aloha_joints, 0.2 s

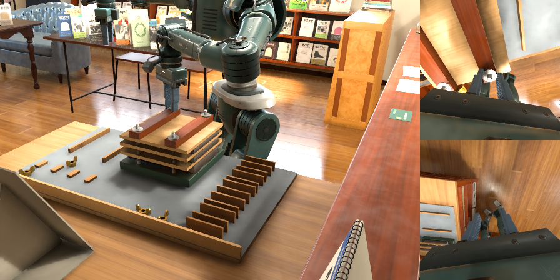R joints 80 65 -66 118 93 -105 -97, 389 -284 264, 0 0 -100, -51 -86 0, 42. L joints 70 55 -81 136 77 -93 89, 305 181 155, 0 0 -100, 16 -99 0, 29. Torso joints 487. Base. Camera 705 1350 603, -37 -83 -42, -91 40 2
[1.228, 0.965, -1.409, 2.380, 1.348, -1.629, 1.555, 0.26, 1.388, 1.130, -1.150, 2.060, 1.619, -1.833, -1.691, 0.38, 0.487, 0.000, 0.000, 0.000]

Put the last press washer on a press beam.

[1.226, 0.965, -1.410, 2.379, 1.345, -1.628, 1.553, 0.38, 1.388, 1.130, -1.150, 2.060, 1.619, -1.833, -1.691, 0.38, 0.487, 0.000, 0.000, 0.000]
